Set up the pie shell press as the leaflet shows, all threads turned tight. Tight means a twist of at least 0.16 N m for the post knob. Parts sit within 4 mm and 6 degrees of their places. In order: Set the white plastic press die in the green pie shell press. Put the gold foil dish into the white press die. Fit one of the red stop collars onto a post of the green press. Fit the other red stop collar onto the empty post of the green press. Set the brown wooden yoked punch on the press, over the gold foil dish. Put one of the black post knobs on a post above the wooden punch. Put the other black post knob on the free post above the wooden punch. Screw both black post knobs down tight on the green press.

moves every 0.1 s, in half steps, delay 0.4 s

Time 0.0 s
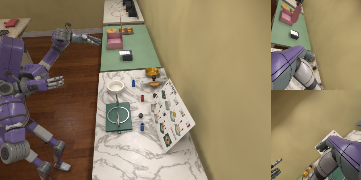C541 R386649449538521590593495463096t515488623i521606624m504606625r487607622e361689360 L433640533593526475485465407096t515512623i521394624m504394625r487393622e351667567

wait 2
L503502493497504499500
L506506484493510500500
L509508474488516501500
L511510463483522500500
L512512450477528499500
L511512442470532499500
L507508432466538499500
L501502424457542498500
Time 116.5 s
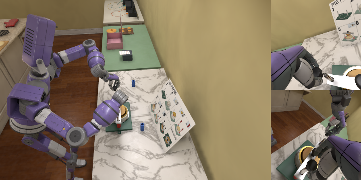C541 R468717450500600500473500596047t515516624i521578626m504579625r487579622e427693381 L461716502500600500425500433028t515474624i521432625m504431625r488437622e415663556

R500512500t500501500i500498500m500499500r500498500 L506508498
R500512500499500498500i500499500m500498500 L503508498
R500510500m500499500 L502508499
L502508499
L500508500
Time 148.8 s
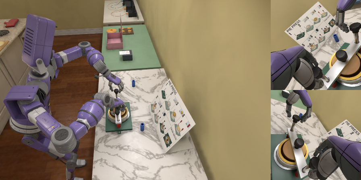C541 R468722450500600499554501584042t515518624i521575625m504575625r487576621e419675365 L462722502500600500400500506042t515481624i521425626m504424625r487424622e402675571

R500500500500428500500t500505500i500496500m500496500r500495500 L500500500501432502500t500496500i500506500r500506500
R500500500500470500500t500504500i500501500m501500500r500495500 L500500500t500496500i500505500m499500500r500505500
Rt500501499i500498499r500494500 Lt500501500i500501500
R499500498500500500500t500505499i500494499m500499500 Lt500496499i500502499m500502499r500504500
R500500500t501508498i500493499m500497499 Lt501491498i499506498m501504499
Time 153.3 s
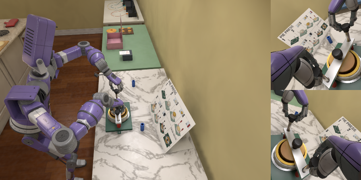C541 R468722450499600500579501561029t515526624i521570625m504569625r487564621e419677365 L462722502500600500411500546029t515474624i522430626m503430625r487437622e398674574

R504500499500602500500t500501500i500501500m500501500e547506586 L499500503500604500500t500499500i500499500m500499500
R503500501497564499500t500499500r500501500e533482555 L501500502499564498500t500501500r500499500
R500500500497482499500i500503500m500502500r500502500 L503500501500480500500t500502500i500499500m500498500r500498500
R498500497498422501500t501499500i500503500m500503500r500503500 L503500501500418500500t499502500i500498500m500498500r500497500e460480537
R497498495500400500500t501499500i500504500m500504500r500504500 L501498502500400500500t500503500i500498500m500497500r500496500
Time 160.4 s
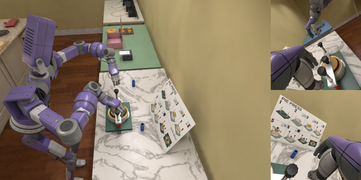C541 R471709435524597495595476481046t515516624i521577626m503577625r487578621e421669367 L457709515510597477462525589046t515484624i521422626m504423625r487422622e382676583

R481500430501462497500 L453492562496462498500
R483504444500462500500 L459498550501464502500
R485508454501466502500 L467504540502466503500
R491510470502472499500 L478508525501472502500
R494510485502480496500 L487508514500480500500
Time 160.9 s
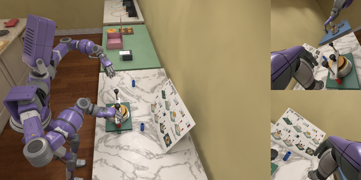C541 R468708417536593503593464510046t515516624i521577626m504577625r487578621e393671345 L446706531525592471440538571046t515484624i521422626m504422625r487422622e354672590

R499508496501488497500 L496506505499490498500
R500504500500496500500
L500502500500500500500
L500500500
hold
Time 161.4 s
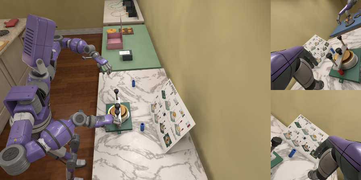C541 R466710410535593512588463530046t515516624i521577626m504577625r487578621e378671340 L441707537530593477426538556046t515484624i521422626m504422625r487422622e341668590

hold
hold
hold
hold
R498500501
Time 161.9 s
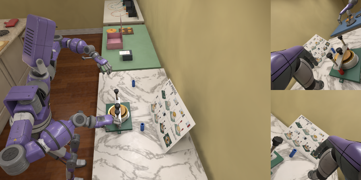C541 R466710410535593512588463530046t515516624i521577626m504577625r487578621e378671340 L441707537530593477426538556046t515484624i521422626m504422625r487422622e341668590

hold
hold
hold
hold
hold
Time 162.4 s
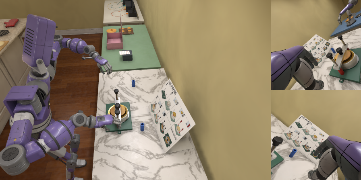C541 R466710410535593512588463530046t515516624i521577626m504577625r487578621e378671340 L441707537530593477426538556046t515484624i521422626m504422625r487422622e341668590

done
